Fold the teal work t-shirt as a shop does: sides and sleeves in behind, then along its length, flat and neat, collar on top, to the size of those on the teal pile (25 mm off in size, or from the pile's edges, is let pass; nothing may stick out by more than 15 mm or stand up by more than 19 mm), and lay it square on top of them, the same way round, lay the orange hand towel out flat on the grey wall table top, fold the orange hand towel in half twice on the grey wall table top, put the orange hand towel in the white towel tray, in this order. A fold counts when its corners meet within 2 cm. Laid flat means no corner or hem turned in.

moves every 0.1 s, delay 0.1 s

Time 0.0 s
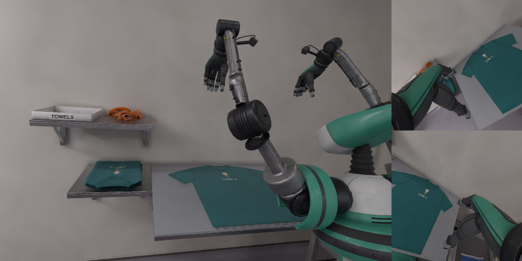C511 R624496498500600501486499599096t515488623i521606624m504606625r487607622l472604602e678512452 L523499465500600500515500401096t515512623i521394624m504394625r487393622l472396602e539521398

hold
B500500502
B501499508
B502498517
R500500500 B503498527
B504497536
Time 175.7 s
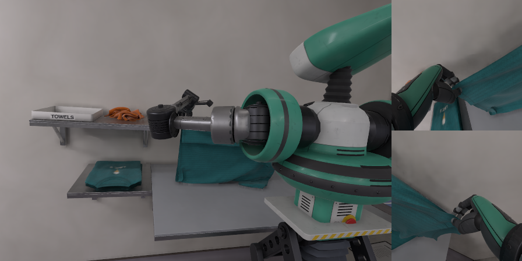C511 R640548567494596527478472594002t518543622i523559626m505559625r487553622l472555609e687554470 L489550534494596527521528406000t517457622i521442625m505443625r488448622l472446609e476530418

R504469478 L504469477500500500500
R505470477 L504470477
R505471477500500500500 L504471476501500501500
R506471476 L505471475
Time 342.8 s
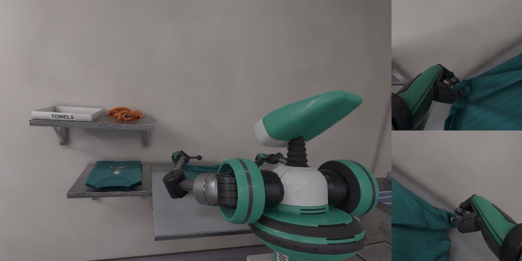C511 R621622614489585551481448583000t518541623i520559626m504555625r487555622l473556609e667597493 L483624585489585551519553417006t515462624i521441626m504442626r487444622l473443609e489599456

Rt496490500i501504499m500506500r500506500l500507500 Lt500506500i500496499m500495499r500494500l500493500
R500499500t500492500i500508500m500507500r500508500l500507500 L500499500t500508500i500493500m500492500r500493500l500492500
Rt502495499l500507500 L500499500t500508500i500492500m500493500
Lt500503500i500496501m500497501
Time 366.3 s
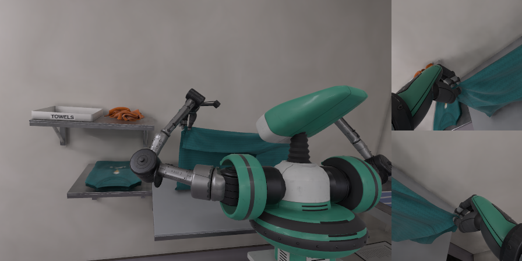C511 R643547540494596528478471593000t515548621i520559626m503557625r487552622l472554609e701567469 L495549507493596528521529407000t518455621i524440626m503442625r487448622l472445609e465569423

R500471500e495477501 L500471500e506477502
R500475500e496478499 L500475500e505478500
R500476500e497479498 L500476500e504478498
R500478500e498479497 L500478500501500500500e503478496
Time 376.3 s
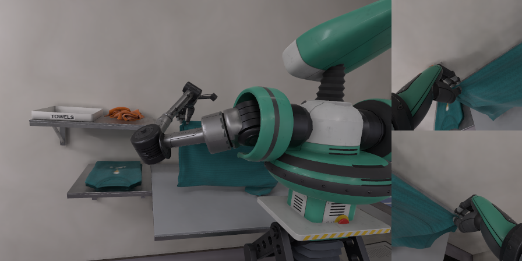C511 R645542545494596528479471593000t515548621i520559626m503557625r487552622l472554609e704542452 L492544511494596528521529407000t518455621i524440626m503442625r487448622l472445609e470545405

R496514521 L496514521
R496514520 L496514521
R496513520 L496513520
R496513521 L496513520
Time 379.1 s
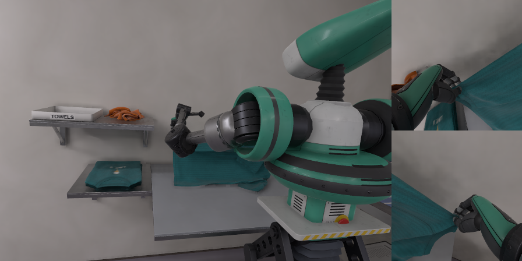C511 R635565591494596529479470593000t515548621i520559626m503557625r487552622l472554609e669548477 L481567557494596529521529407000t518455621i524440626m503442625r487448622l472445609e491549438

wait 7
R500500498 L500500498
R500501496 L500501496
R501503492 L501502493
R501505489500499501500 L501503490
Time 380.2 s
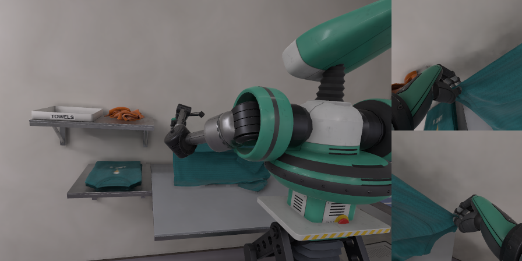C511 R634566590494596529479470593000t515548621i520559626m503557625r487552622l472554609e670548477 L482568556494596528521529407000t518455621i524440626m503442625r487448622l472445609e491549438

R502507486 L502507486501499500500
R502510484 L503510484
R503513482 L503512482
R503515482 L503513482
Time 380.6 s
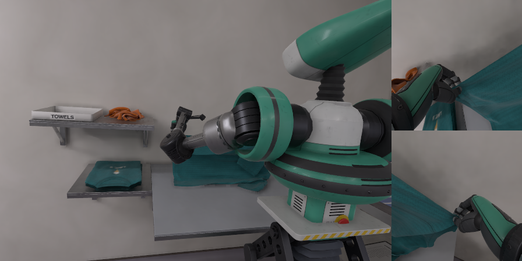C511 R635569584493595529479470593000t515548621i520559626m503557625r487552622l472554609e675552473 L483571550493595529522530407000t518455621i524440626m503442625r487448622l472445609e488553433

R504516482e517507486 L503515482e490507482
R504516482 L503516483
R504517482 L504518482
R504518482 L503518482
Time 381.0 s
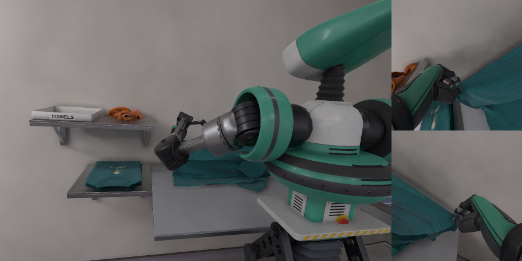C511 R637575577493595529478470593000t515548621i520559626m503557625r487552622l472554609e681555467 L484577543493595529522530407000t518455621i524440626m503442625r487448622l472445609e485557425

R504519483 L503519482
R504519483 L503519483
R504520482 L503520483
R504520482 L503519483
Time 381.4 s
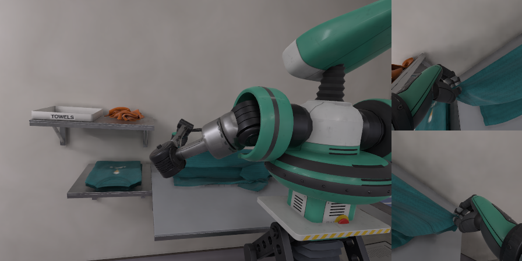C511 R638583571493595529478470593000t515548621i520559626m503557625r487552622l472554609e687558461 L486585536493595529522530407000t518455621i524440626m503442625r487448622l472445609e482560417

R504519482 L503519483
R504518483 L504518483
R504518483 L504518482
R504518482 L503518482
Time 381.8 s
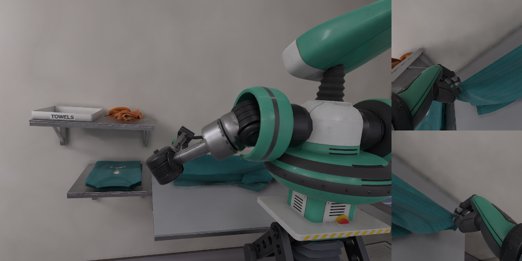C511 R640591564493595529478470593000t515548621i520559626m503557625r487552622l472554609e691560455 L488593530493595529522530407000t518455621i524440626m503442625r487448622l472445609e481563410

R504517482 L503518483
R504517482 L503517483
R504517483 L504517483501500500500
R504518483501501501500 L503517482
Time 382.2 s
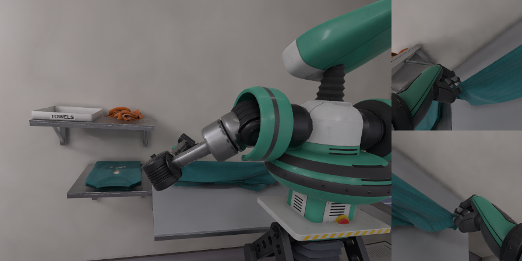C511 R642598557493595529478470593000t515548621i520559626m503557625r487552622l472554609e696561448 L489600523494595529522530407000t518455621i524440626m503442625r487448622l472445609e480564403

R503517482 L503518482
R504517482 L503517482e497500484
R504517482 L503518483501500500500e497500484
R504518482500500500500 L503518483
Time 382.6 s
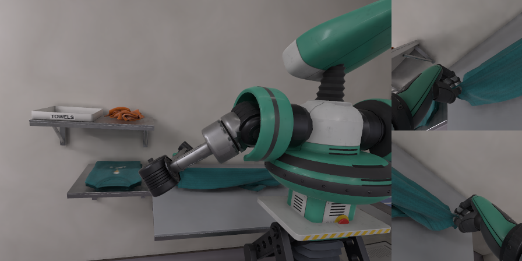C511 R643605550493595530479469593000t515548621i520559626m503557625r487552622l472554609e699562442 L491607516493595530522531407000t518455621i524440626m503442625r487448622l472445609e479566396

R504518483501500500500 L504519482
R504518483 L503518482
R504519483 L503518483
R504519482 L503518483501500501500
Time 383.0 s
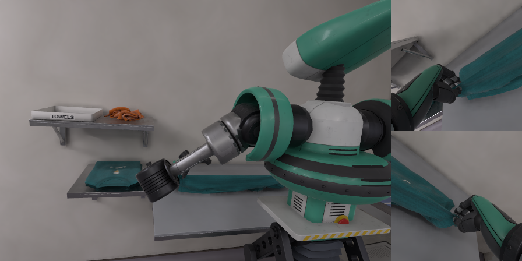C511 R645613543493595531479468592000t515548621i520559626m503557625r487552622l472554609e701563436 L493615509493595531521532408000t518455621i524440626m503442625r487448622l472445609e479566390

R503518482501500500500 L503518483
R504517482 L504518482
R504516482 L504517482
R504515482501500500500 L504515482501500500500
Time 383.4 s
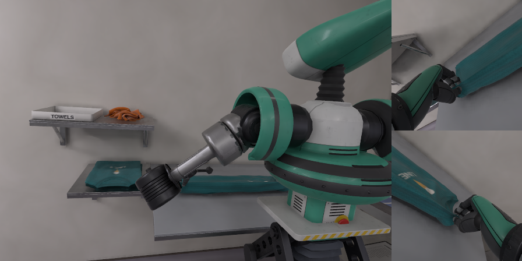C511 R646620536493594532479467592000t515548621i520559626m503557625r487552622l472554609e702565429 L494622502493594532521533408000t518455621i524440626m503442625r487448622l472445609e481568384

R503513482 L503513482
R504511482 L503512482
R504508485e503498488 L503508485
R503505488e503498490 L502505488
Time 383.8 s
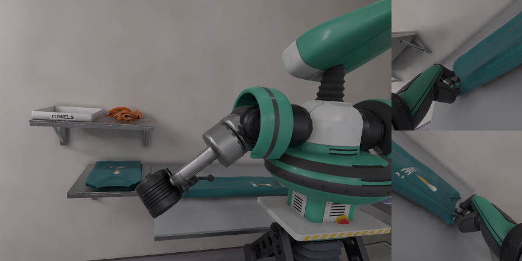C511 R648625529492594533479466592000t515548621i520559626m503557625r487552622l472554609e703567423 L496627495493594533521534408000t518455621i524440626m503442625r487448622l472445609e483569377

R502502492e502498493 L501502492
R501502494e501499495 L501502494
Re501499498
L500500499
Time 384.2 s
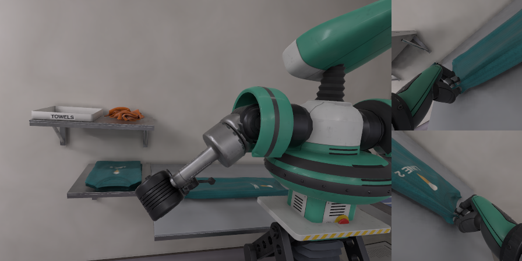C511 R649626526492594533479466592000t515548621i520559626m503557625r487552622l472554609e703566419 L497628492493594533521534408000t518455621i524440626m503442625r487448622l472445609e483569374

hold
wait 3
R500498501 L499498501
R500495503 L499495502
R499491505 L499491505
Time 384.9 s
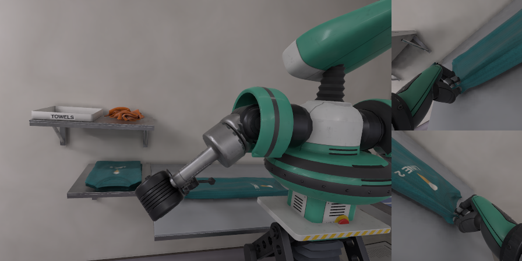C511 R649626526492594533479466592000t515548621i520559626m503557625r487552622l472554609e704566419 L496628492493594533521534408000t518455621i524440626m503442625r487448622l472445609e483569374

R499487508 L498488507500499500500
R498482511 L497483511e492493510
R498478513 L497479513
R498476515499500500500 L496477515
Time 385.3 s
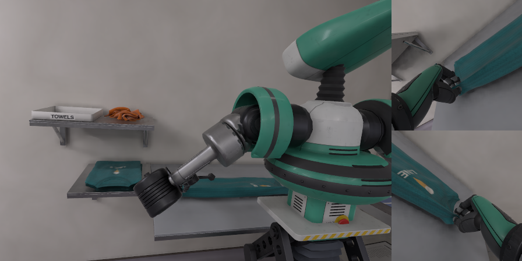C511 R648622529492594533479466592000t515548621i520559626m503557625r487552622l472554609e705564423 L496623494493594533522534408000t518455621i524440626m503442625r487448622l472445609e481567376

R498476516 L496476515499500500500
R498475517 L496476516
R497475517 L497476516
R497475517499500500500 L496476517
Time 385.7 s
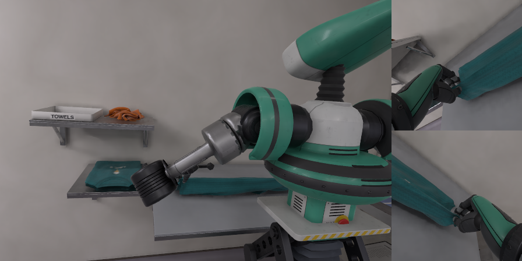C511 R647612535492594532479467592000t515548621i520559626m503557625r487552622l472554609e706560429 L494614501492594532522533408000t518455621i524440626m503442625r487448622l472445609e478564382

R496475517 L496476517499500500500
R496474518 L496476518
R497473519 L496475518
R497473519499500500500 L496474519
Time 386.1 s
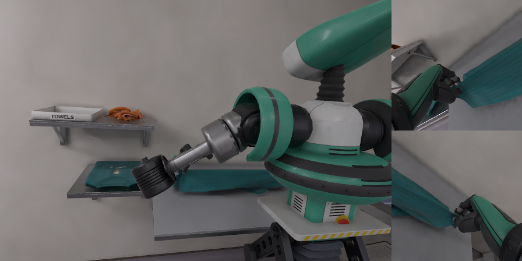C511 R645602541493595531479468592000t515548621i520559626m503557625r487552622l472554609e705558436 L492605507492595531522532408000t518455621i524440626m503442625r487448622l472445609e477562388

R496473519 L496474519499500500500
R496473519 L496475519
R496473520 L496475519
R496474520499500500500 L496476519
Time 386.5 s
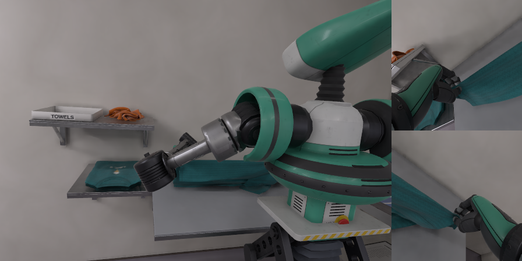C511 R644591549493595530479469593000t515548621i520559626m503557625r487552622l472554609e702557443 L491595515492595530522531407000t518455621i524440626m503442625r487448622l472445609e476561396

R496474520 L496476520500500500500
R495475521 L496477521
R495476522 L496478521499501500500
R495478522 L496480521
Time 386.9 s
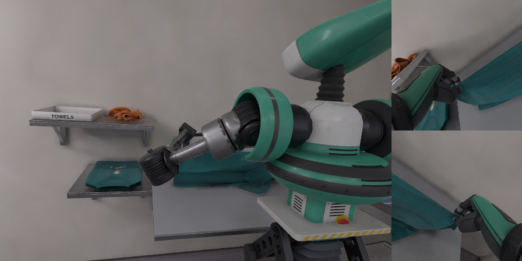C511 R642581557493595529479470593000t515548621i520559626m503557625r487552622l472554609e697557451 L489585523493595530522531407000t518455621i524440626m503442625r487448622l472445609e477561405

R496479523 L495481522500500500500
R495481523500499499500 L495484523
R495481524 L495484523
R495483525 L495485524
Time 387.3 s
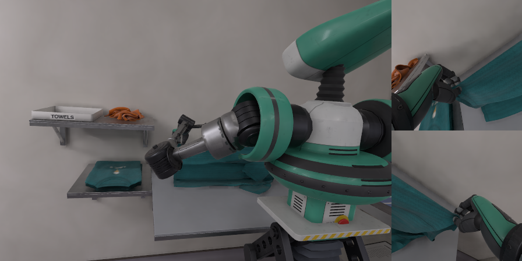C511 R640573566493595529479470593000t515548621i520559626m503557625r487552622l472554609e691556459 L487578532493596529522530407000t518455621i524440626m503442625r487448622l472445609e480559414

R495484526 L495486525
R495484527 L495487526
R494485527 L495487526l501501500
R494486528 L495488526
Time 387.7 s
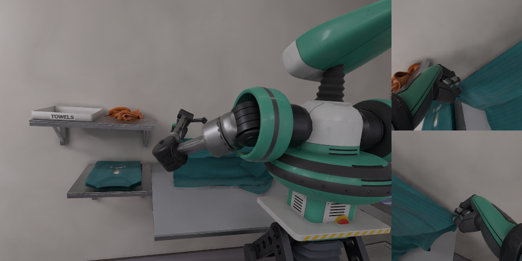C511 R637566577493596528478471593000t515548621i520559626m503557625r487552622l472554609e682553468 L484572542493596529522530407000t518455621i524440626m503442625r487448622l472445609e484557424

R494488527 L495490526
R495489524l500499500 L495492523
R496491519 L496493518
R498494513 L498495512
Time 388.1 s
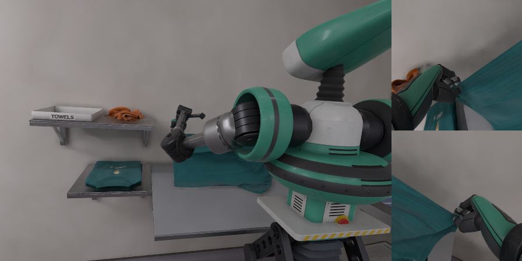C511 R635561588493596528478471593000t515548621i520559626m503557625r487552622l472553609e672548476 L482568553493596529522530407000t518455621i524440626m503442625r487448622l473446609e489552434

R499496508 L499496507
L499498503
hold
hold
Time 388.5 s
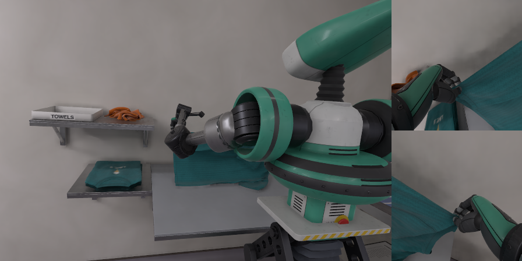C511 R634560592493596529478471593000t515548621i520559626m503557625r487552622l472553609e668545479 L481567556493595529522530407000t518455621i524440626m503442625r487448622l473446609e491550438

hold
hold
hold
R501499500
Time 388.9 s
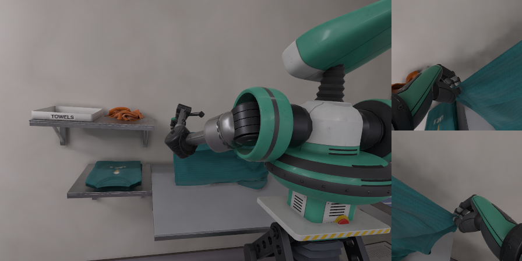C511 R634560592493596529478470593000t515548621i520559626m503557625r487552622l472553609e668546478 L481567557493595529522530407000t518455621i524440626m503442625r487448622l473446609e491550438

hold
L499499499
hold
hold
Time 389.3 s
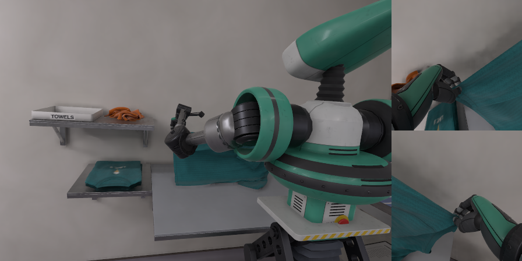C511 R634560592493596529478470593000t515548621i520559626m503557625r487552622l472553609e668546478 L481567556493595529522530407000t518455621i524440626m503442625r487448622l473446609e491550438

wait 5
R501499499
R501500498 L501500498
R501501496 L501501497
R500503493 L502503494500501500500
R500505490e511505493 L503506491499501500500
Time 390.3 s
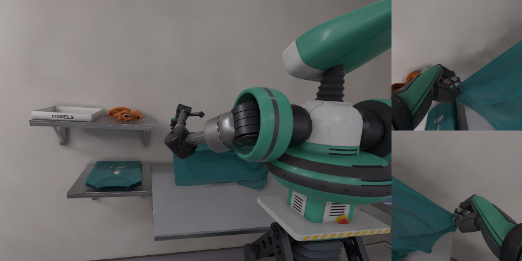C511 R634560591493596529478470593000t515548621i520559626m503557625r487552622l472553609e669546478 L481567556493595529522530407000t518455621i524440626m503442625r487448622l473446609e491550437

R501508486500501500500 L503509487
R503510484 L504510485
R503513483 L503512483500500499500e489508483
R504514483 L503514483
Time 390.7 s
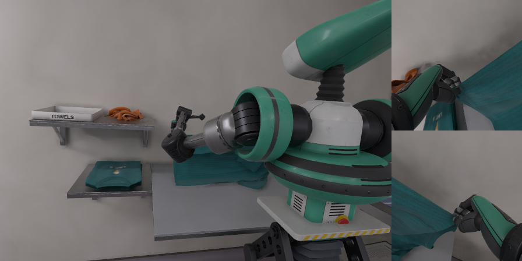C511 R635563586494595529479470593000t515548621i520559626m503557625r487552622l472553609e674549475 L482571551493596529521529407000t518455621i524440626m503442625r487448622l473446609e489553433

R504515483 L503515483
R504516483 L503516483
R504516483 L503516483
R504517483 L503517483
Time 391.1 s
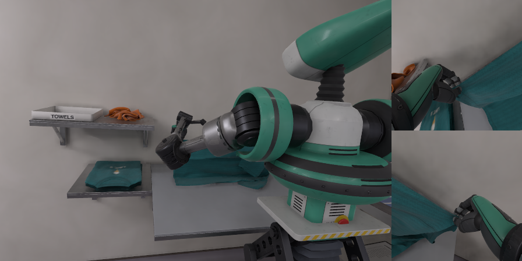C511 R636569580494595529479470593000t515548621i520559626m503557625r487552622l472553609e680554469 L484577545494596529521530407000t518455621i524440626m503442625r487448622l473446609e485557426

R503517483 L503517483
R504518483 L503517483
R503519483 L503518484
R504519483 L503518484
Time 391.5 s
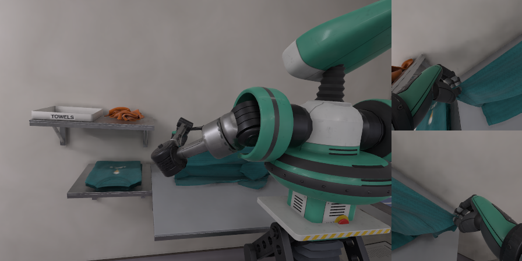C511 R638576573494595529479470593000t515548621i520559626m503557625r487552622l472553609e685557463 L486584538494596529521529407000t518455621i524440626m503442625r487448622l473446609e483560419

R503518483 L503518483
R504518483 L503517483
R504518483 L503517483
R504518482 L503517483
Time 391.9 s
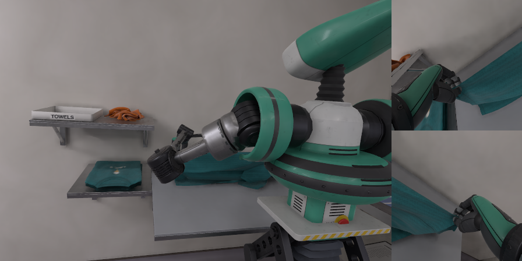C511 R639584566494595529479470593000t515548621i520559626m503557625r487552622l472553609e690559457 L487591531494596529521529407000t518455621i524440626m503442625r487448622l473446609e481563412

R504518482 L502517483
R504518483 L503517484
R504517483 L503516484500500500500
R504517483500500501500 L503516484501500500500
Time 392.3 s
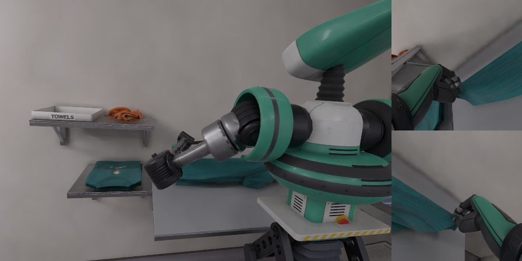C511 R641592559494595529479470593000t515548621i520559626m503557625r487552622l472553609e695561451 L489598525494596529521529407000t518455621i524440626m503442625r487448622l473446609e480565405

R504518483501500501500 L503517483
R504518482 L503517483501500500500
R504518482 L502516483
R503518483501500500500 L503516483e498500484
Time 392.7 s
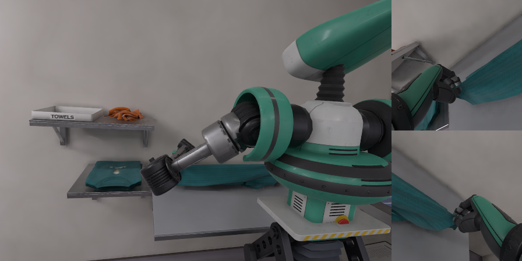C511 R642599553493595530479469593000t515548621i520559626m503557625r487552622l472553609e699561444 L490605518494595530521531407000t518455621i524440626m503442625r487448622l473446609e480566398

R503519483 L503517483e498500485
R503519483 L503517484501500501500e499501485
R504520483 L503517484
R504519484 L503516483
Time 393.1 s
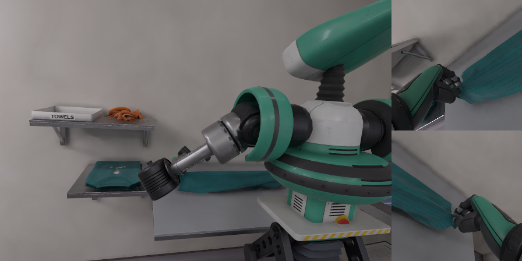C511 R644607546493595531479468592000t515548621i520559626m503557625r487552622l472553609e701562438 L492612512493595531521531407000t518455621i524440626m503442625r487448622l473446609e479566392

R504520484501500500500 L503516483
R503520484e502503486 L502517483
R503520483e502503486 L503517484501500500500
R503519483e502503485 L503516484
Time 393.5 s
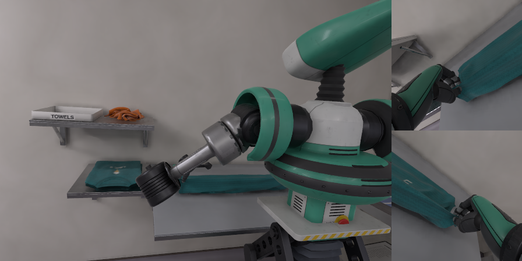C511 R645615540493594532479467592000t515548621i520559626m503557625r487552622l472553609e702563432 L493618505493595531520532407000t518454621i524440626m503442625r487448622l473446609e480567386

R503518483e500505484 L503515483
R504516483501501500500e500505483 L503513482
R504515482e500505482 L503512482501499500500
R504513483501500500500 L503511483
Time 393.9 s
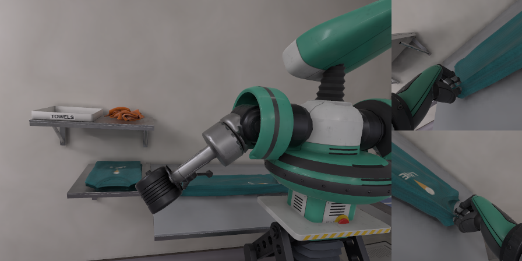C511 R647622533493594533479466592000t515548621i520559626m503557625r487552622l472553609e703565426 L494624498493594532520533408000t518454621i524440626m503442625r487448622l473446609e482568380

R503509486 L503508485
R502506488 L502505488
R502503492 L501502492
R501501495 L501501495
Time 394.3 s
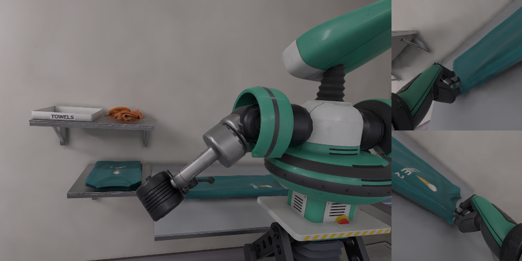C511 R648626527493594534479465591000t515548621i520559626m503557625r487552622l472553609e703566420 L496628492493594533521534408000t518454621i524440626m503442625r487448622l473446609e484569374

hold
R500501499
hold
hold
